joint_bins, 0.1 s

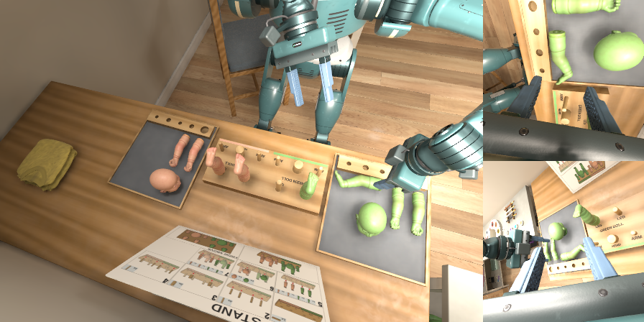R joints 127 22 -97 111 -91 59 -72, 442 57 340, 55 42 -72, -3 -85 -52, 54. L joints 111 49 -111 87 116 -89 110, 480 269 171, -16 -15 -98, 96 -25 -12, 59. Torso joints 327. Base. Camera 803 59 755, -39 -21 -90, -32 95 -8

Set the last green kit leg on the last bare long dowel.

129 132 131 129 132 128 127 125 129 127 119 131 125 131 139 137 128 128 128 128
